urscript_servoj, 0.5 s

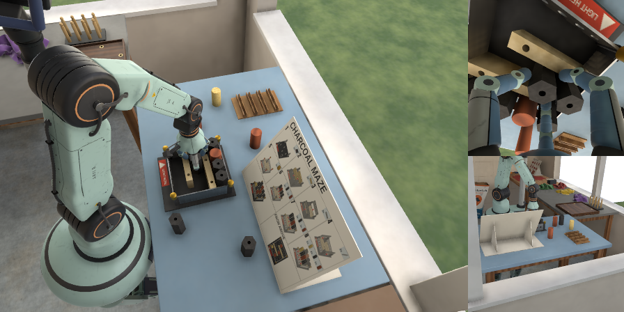R joints -37 3 134 -11 36 -44, 242 191 80, 0 -2 -100, 0 100 -2, 48, tips 0 -33 147, 26 15 146, -28 16 146. Torso joints 238. Base. Camera 231 -367 932, 14 53 -84, 97 -24 1
servoj([-0.6529, 0.0551, 2.3389, -0.1934, 0.6338, -0.7686])
rq_move(169)
set_thumb([0.000, -0.033, 0.147])
set_index([0.026, 0.015, 0.146])
set_middle([-0.028, 0.016, 0.146])
set_torso([0.238])
set_base([0.000, 0.000, 0.0000])

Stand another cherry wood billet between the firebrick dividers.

servoj([-0.6465, -0.0108, 2.2266, -0.1574, 0.8069, -0.8346])
rq_move(160)
set_thumb([0.000, -0.035, 0.147])
set_index([0.029, 0.017, 0.147])
set_middle([-0.029, 0.017, 0.146])
